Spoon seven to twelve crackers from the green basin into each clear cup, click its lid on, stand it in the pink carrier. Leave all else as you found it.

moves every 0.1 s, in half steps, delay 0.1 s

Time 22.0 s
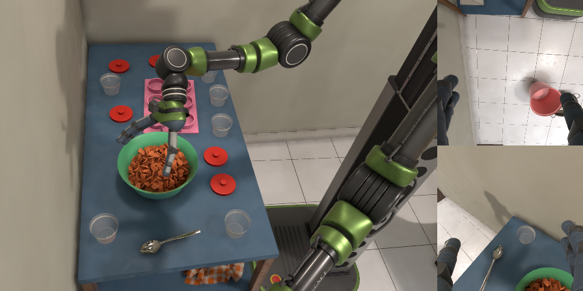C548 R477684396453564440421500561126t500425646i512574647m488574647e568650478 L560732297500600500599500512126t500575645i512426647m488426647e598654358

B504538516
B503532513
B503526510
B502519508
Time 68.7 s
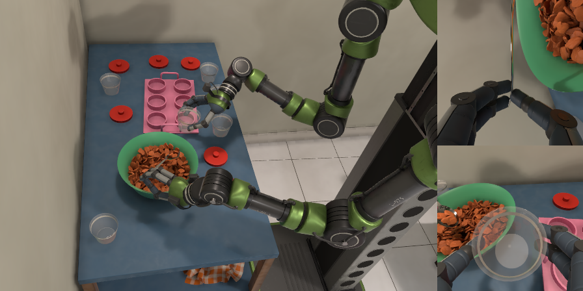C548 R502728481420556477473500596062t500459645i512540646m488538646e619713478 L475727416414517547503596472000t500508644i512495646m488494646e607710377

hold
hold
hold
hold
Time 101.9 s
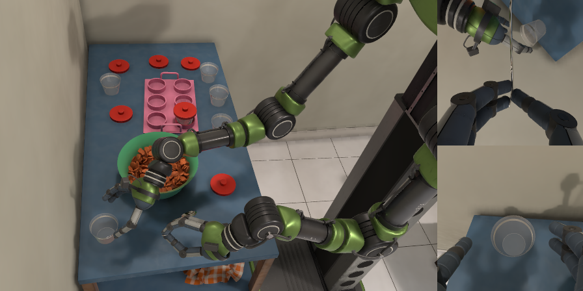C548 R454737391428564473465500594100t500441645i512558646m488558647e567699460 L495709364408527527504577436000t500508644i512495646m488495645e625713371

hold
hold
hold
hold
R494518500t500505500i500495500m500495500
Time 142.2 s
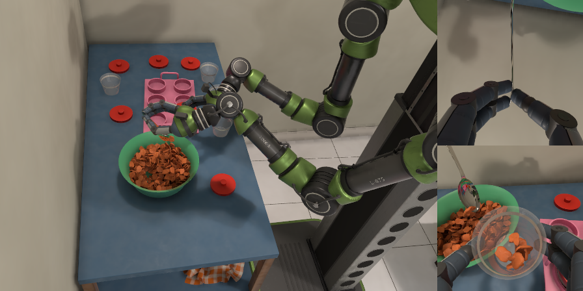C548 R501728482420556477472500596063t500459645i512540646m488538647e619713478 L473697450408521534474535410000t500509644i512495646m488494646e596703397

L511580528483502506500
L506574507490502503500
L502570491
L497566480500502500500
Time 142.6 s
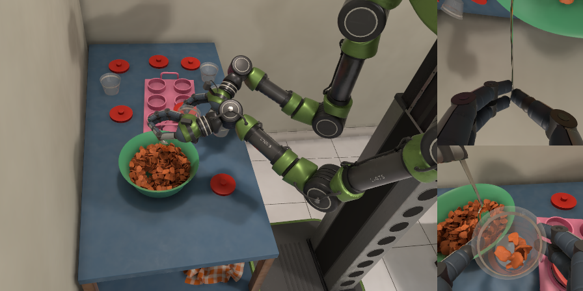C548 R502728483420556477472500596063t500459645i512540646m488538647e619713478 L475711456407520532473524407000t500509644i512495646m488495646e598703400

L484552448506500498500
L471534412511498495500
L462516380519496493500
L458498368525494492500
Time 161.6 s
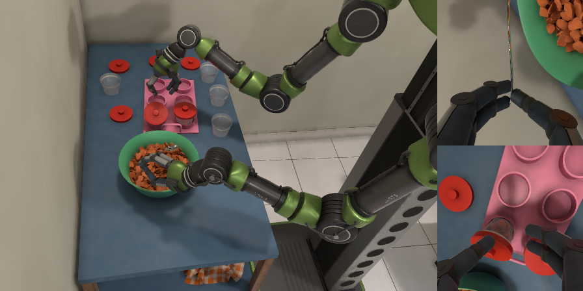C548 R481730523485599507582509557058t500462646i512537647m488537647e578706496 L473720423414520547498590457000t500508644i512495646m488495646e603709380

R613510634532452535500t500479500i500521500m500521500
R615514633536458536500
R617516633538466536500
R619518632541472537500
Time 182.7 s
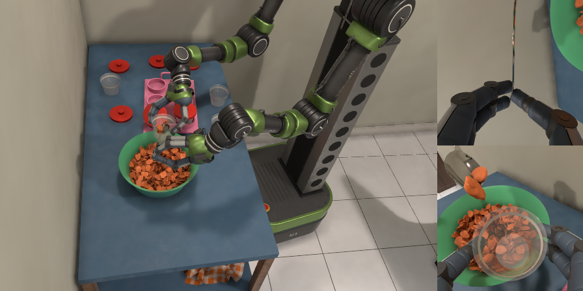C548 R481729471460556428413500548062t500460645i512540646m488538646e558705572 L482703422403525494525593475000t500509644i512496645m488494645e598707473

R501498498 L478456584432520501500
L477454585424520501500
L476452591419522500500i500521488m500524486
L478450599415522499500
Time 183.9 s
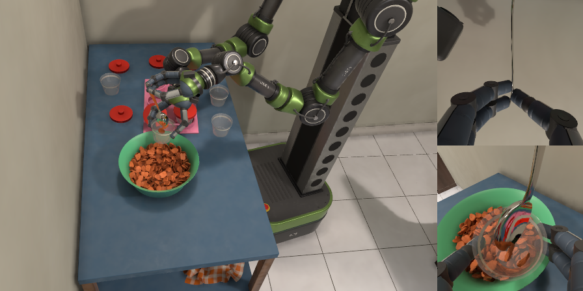C548 R481729468460556427413500548062t500460645i512540646m488538646e557705570 L473686469402522499502503400000t500509644i512495645m488494645e605711490

L502476485511498501500
R501498504 L502454452529492501500
R501498518 L504436404549486500500
R501496537 L504440358564484500500
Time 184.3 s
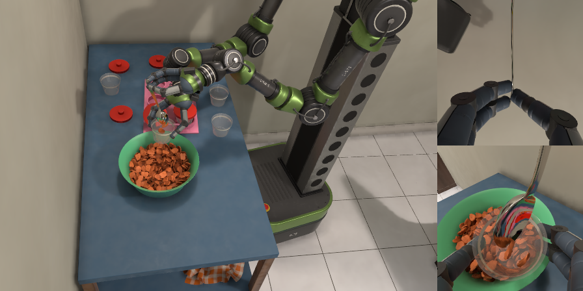C548 R481729468460556427413500548062t500460645i512540646m488539646e557705570 L473683468402521499502504400000t500509644i512495645m488494645e604711490

R502496557 L503482320568488499500
R502494570 L499534304566494499500
R503496576 L487590322556508500500
R501494576 L476622353546518501500
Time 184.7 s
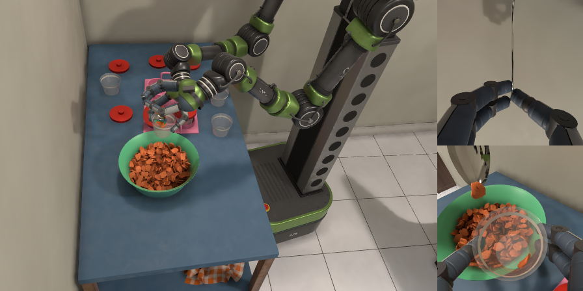C548 R481728476460556427413500548062t500460645i512540646m488539646e559707574 L473679442402522500509540409000t500509644i512495645m488494645e595707480

R503496565 L468642384540524502500
R501496553 L469652403539522500500
R500498533 L477660419545512497500
R501498518 L490658437547500492500
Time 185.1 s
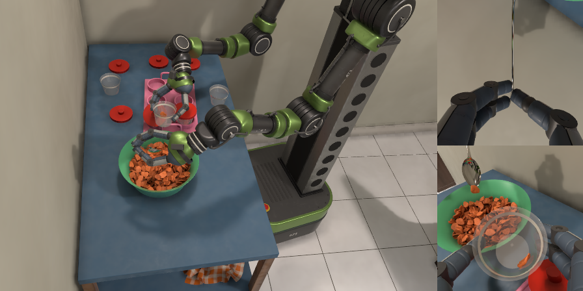C548 R481728488460556427412500548062t500460645i512540646m488539646e563709580 L468704417404518519498564424000t500509644i512495645m488494645e591703466

L500638467541494491500
L507606496527494493500
L509566529506498498500
L511538551488502501500
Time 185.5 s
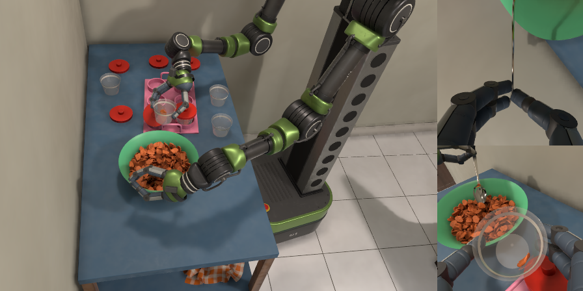C548 R481728489460556428413500548062t500460645i512540646m488539646e563709580 L467725411404517521501579439000t500509644i512495645m488494645e590701463

L513522565480504503500
L514516569482504503500
L515516566
L516516560498500501500
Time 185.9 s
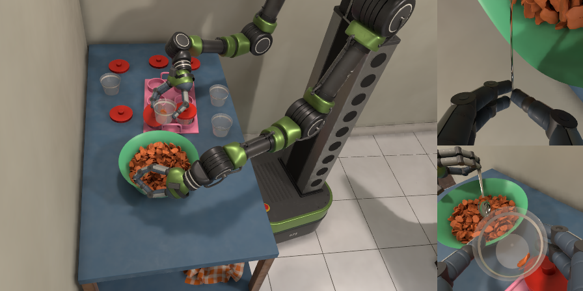C548 R481728490460556427413500548062t500460645i512540646m488539646e563709580 L469731420404518521499574433000t500509644i512495645m488495645e595705469

L516516547506498498500
L514514531515496496500
L510506514521496494500
L506502500527494493500
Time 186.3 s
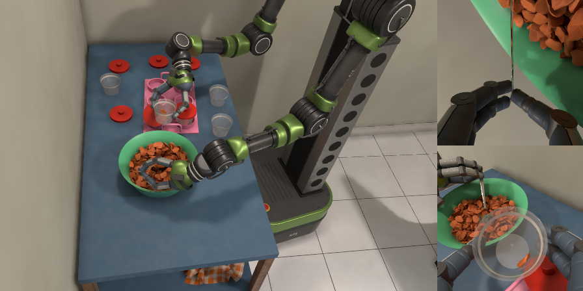C548 R481728490460556427413500548062t500460645i512540646m488539646e563709580 L472733428404518521500575434000t500509644i512495645m488494645e599708474

L506496490529494492500
L507490486531494492500
L506484482533494491500
L507478480533492491500
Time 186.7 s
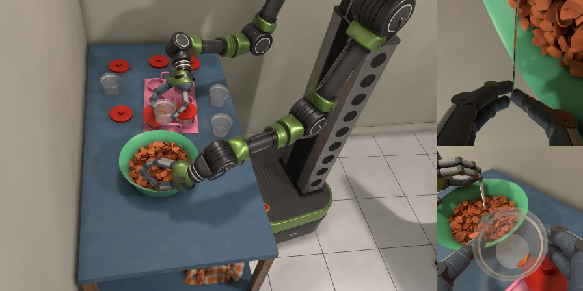C548 R481728490460556427413500548062t500460645i512540646m488539646e563709580 L472734427404519520506585447000t500509644i512496645m488494646e598707472

L516476475533488493500
L532476471531484494500
L558472470530474496500
L582472473527466499500
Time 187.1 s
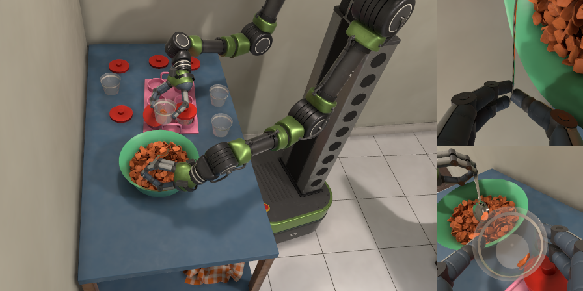C548 R481728490460556427413500548062t500460645i512540646m488539646e563709580 L475730423403519518512593465000t500509644i512496645m488494646e597706470

L593476484517462502500
L585482494507464504500
L556490502501476504500
L528494503
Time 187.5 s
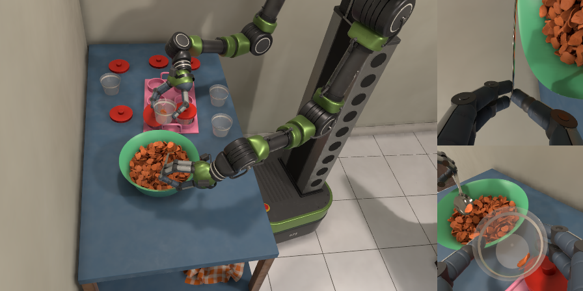C548 R481728490460556427412500548062t500460645i512540646m488539646e563709580 L490726419402517498518596480000t500509644i512496645m488494646e610711478

L507498502499496502500
R500500500
hold
hold
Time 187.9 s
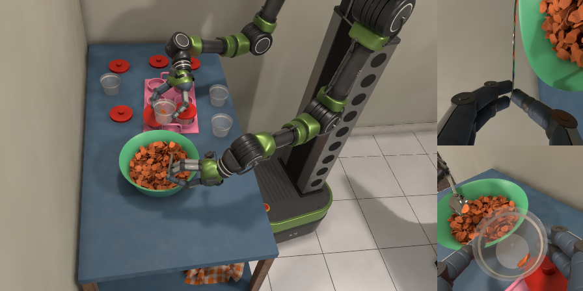C548 R481728490460556427413500548062t500460645i512540646m488539646e563709580 L492726419401516495517596480000t500509644i512496645m488494646e611711479

hold
Li500520489
hold
L498488499
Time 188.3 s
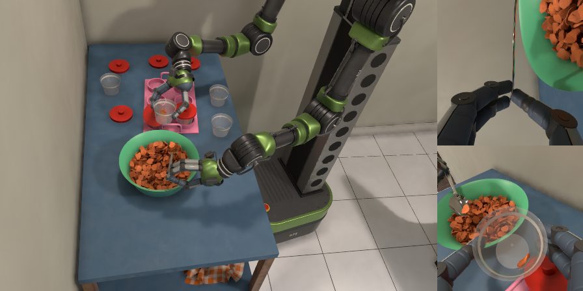C548 R481728490460556427413500548062t500460645i512540646m488539646e563709580 L492726419401516495517596480000t500509644i512496645m488494646e611711479

L488468495501498498500
R501498489 L479440491502498493500
R502500467 L468414488504498491500
R502502437 L461400494501500489500
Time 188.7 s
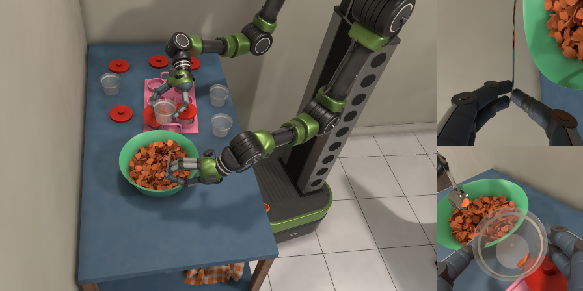C548 R481728489460556427413500548062t500460645i512540646m488539646e563709580 L490722418402517494518596480000t500509644i512496646m488494646e609711477

R503504415 L459396509497502488500
R503502408 L466412538489504490500
R504502418 L476434568482504494500
R504498443 L483454587468508498500
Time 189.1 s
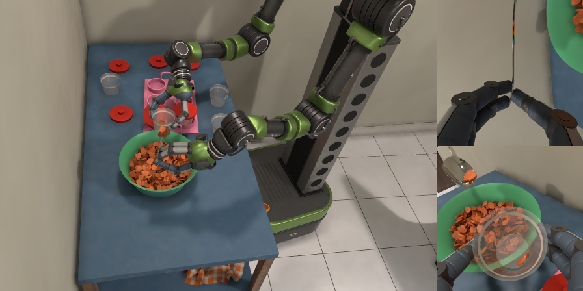C548 R481729477460556428413500548062t500460645i512540646m488539646e559707574 L483706419403524494524595479000t500509644i512495646m488494646e600707472

R505498470 L483458587452512500500
L480458582436518502500
L477454578426520503500
L477454585422522502500
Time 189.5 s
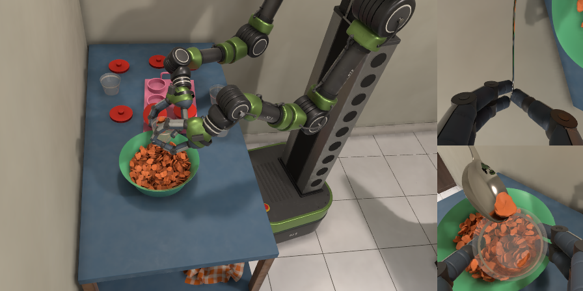C548 R482729469460556428413500548062t500460645i512540646m488539646e557705571 L480699432403524494524586455000t500509644i512495646m488494646e599708477

L479450594418522501500
L482450604415522499500
L486456611415522499500
L490464612418522501500
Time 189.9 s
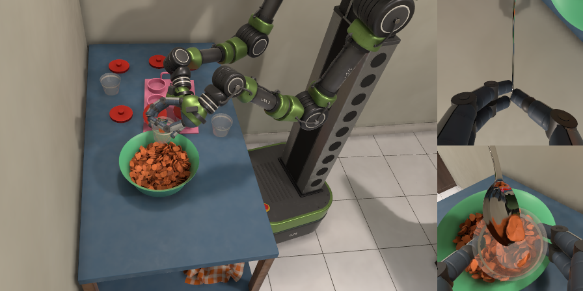C548 R482729469460556428413500548062t500460645i512540646m488539646e557705570 L476691447403522496516556419000t500509644i512495646m488494646e601709484

L493474609422522502500
L496484596432518501500
L499494577449514501500
L501498551465510501500
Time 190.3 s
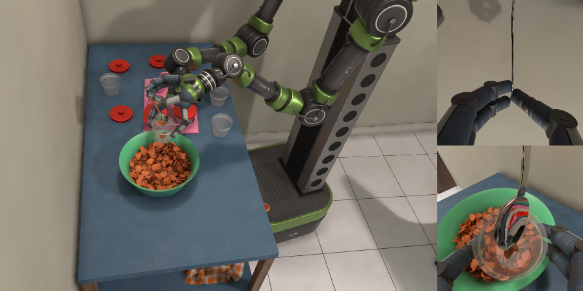C548 R482729469460556427413500548062t500460645i512540646m488539646e557705570 L474686465402522498505513401000t500509644i512495646m488494646e604711489

L503500528
L504486499501500502500
L502464468519496501500
R501498510 L503442425539490500500
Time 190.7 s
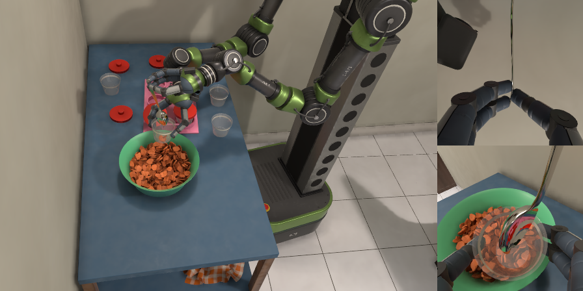C548 R482729469460556427413500548062t500460645i512540646m488539646e557705570 L474686472402521499501498400000t500509644i512495646m488494646e606711491

R501498527 L504434379558484499500
R500496548 L520456340567476503500
R502496564 L545498317565464510500
R503496574 L580540341553448519500
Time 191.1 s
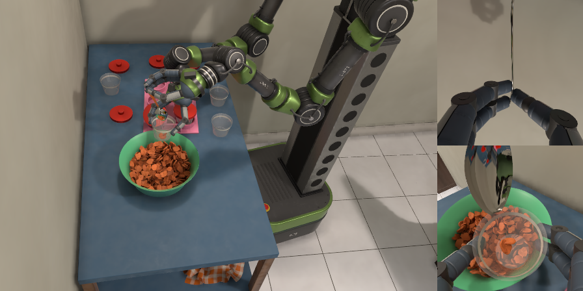C548 R481729473460556427413500548062t500460645i512540646m488539646e558706572 L474677455402521497509526404000t500509644i512495646m488494646e598709486

R504494578 L614566392534430526500
R505494573 L638576450518418528500
R502494564 L649580486508412529500
R499496546 L624566501503426526500
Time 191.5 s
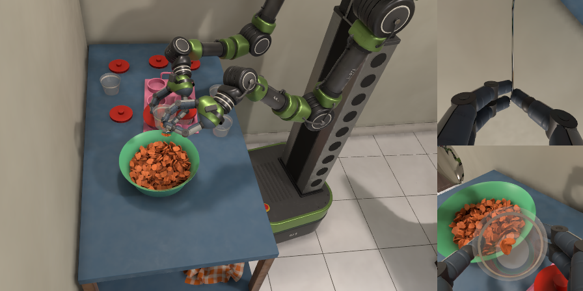C548 R482728485460556427412500548062t500460645i512540646m488539646e562708578 L491685432406512467534552422000t500509644i512495646m488494646e609712486

L578540505498454517500
R500500508
L511504501499494502500
hold
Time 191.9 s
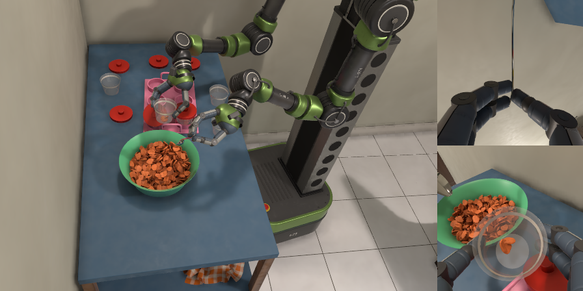C548 R481728490460556427413500548062t500460645i512540646m488539646e563709581 L507694431421503439551557436000t500509644i512495646m488494646e621713490

hold
hold
hold
L544532509503472510500
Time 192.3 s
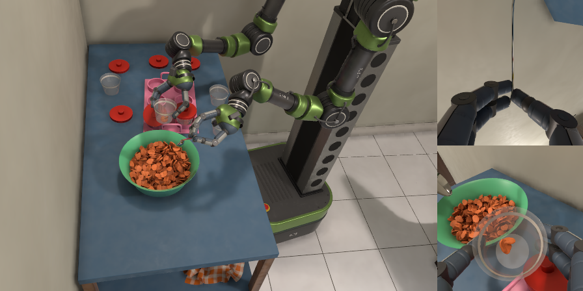C548 R481728490460556427413500548062t500460645i512540646m488539646e563709581 L507694431421502438552557436000t500509644i512495646m488494646e622713490

L585568517506446521500
L608612519515440533500
L601634515521452540500
L574640508525472541500
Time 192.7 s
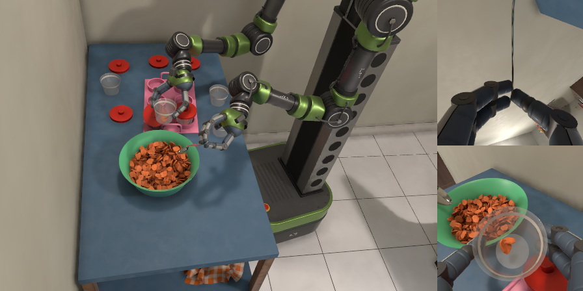C548 R481728490460556427413500548062t500460645i512540646m488539646e563709581 L517703433436498423558564450000t500509644i512495646m488494646e626713491

L545630505523486533500
L511598510
L482566519505500505500
L464540528498500494500
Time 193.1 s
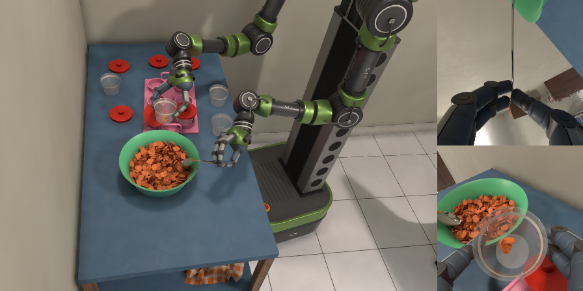C548 R481728490460556427413500548062t500460645i512540646m488539646e563709581 L527725434447496415549580466000t500509644i512495646m488494646e634713491

L455528534496500491500
L455526534497500495500
L459528531502502501500
L464528528506502509500
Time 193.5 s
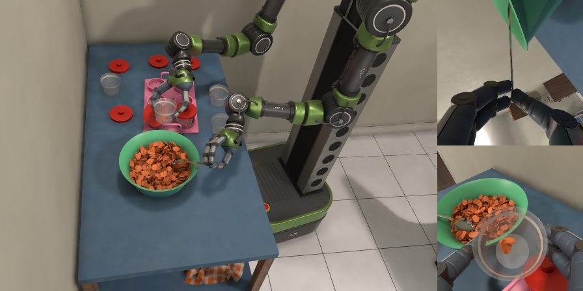C548 R481728490460556427413500548062t500460645i512540646m488539646e563709581 L520732439447497415551578465000t500509644i512495646m488495645e627713491

L471526522509502512500
L481518515513500517500
L492512508516500523500
L502504501520500528500
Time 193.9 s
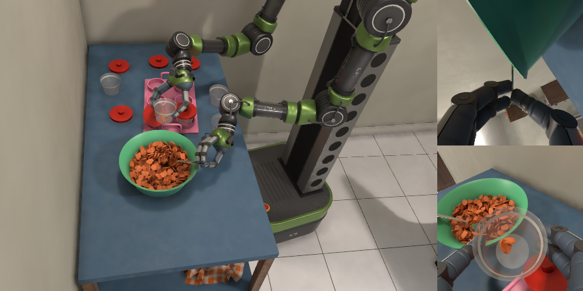C548 R481728490460556427413500548062t500460645i512540646m488539646e563709581 L515736443447497415546583468000t500509644i512495646m488495645e622713491

L509500496522502529500
L516500492525502533500
L518500489526502535500
L514496482524506535500
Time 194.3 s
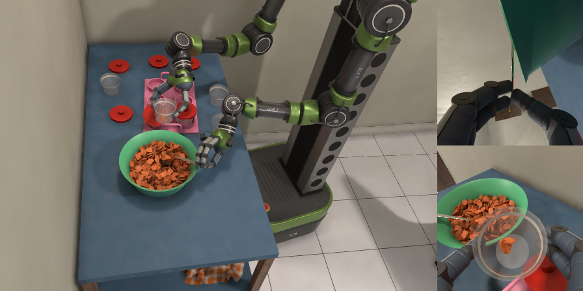C548 R481728490460556427413500548062t500460645i512540646m488539646e563709581 L515737442447498415531592478000t500509644i512495646m488495645e625713491

L508490473522512529500
L495468456515530517500
L480448439507548504500
L465442429501562496500
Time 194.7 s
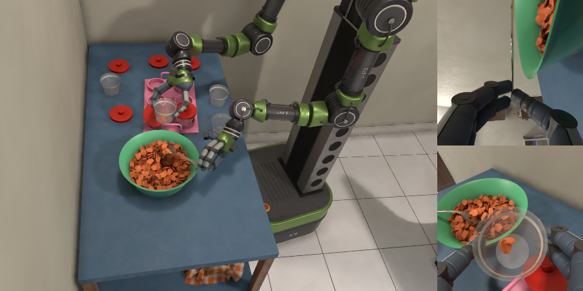C548 R481728490460556427413500548062t500460645i512540646m488539646e563709581 L516736438442500419514598490000t500509644i512495646m488495645e632713491

L452448428500570492500
L444464434501572487500
L435474442502572485500
L428484455502570485500
